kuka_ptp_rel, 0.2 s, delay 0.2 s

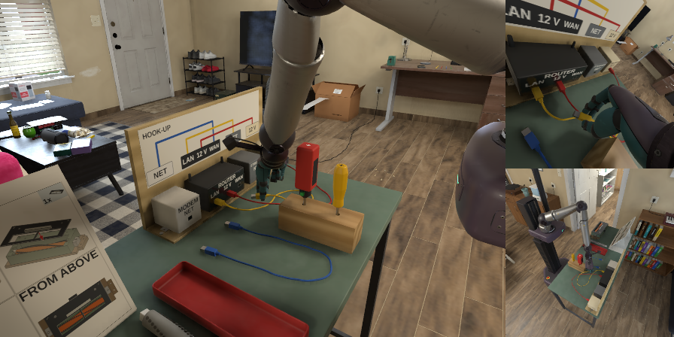R joints -31 71 -37 98 -10 2 91, 581 -63 826, 8 4 -100, 53 -85 0, 9, tips 14 33 125, 24 56 126, 6 58 125, -10 42 56, -22 42 51. Torso joints 778. Base. Camera 160 583 1261, 52 -74 -43, -82 -57 -2

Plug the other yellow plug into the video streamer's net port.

PTP_REL {A1 2.25, A2 1.35, A3 -0.80, A4 -2.06, A5 2.54, A6 3.47, A7 2.19}
GRIP(0.0)
